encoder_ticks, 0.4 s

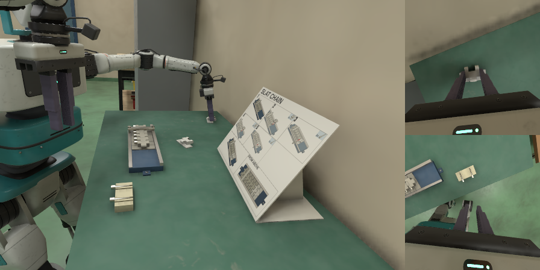R joints 133 47 -99 118 -53 97 -109, 327 -178 214, 0 0 -100, 0 -100 0, 24. L joints 101 72 -107 59 -85 74 5, 504 635 21, 21 7 -98, 31 -95 0, 41. Torso joints 348. Base. Camera 743 -598 418, -20 91 -37, 96 25 9
3566,2582,925,3393,1444,3149,809,24,3202,2866,830,2724,1083,2889,2105,41,348,0,0,2048

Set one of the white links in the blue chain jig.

3488,2547,920,3390,1375,3102,719,24,3264,2872,856,2748,1052,2969,2118,31,348,0,0,2048
